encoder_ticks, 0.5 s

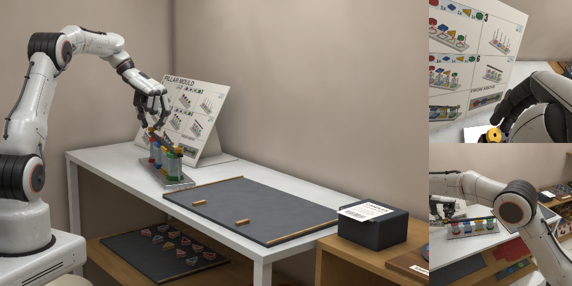R joints -18 30 68 -70 104 64, 705 64 939, -1 -1 -100, 25 -97 0, 24, tips 20 43 176, 33 88 178, 9 88 178, -14 61 80, -31 59 73. Torso joints 340. Base. Camera -880 -1124 1350, 84 49 -24, 51 -86 0
1847,2384,2826,1256,3227,2780,24,20,43,176,33,88,178,9,88,178,-14,61,80,-31,59,73,340,0,0,2048

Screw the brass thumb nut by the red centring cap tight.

1914,2198,3080,1529,2716,2477,33,21,40,176,33,94,178,9,94,178,-14,56,90,-31,57,81,339,0,0,2048
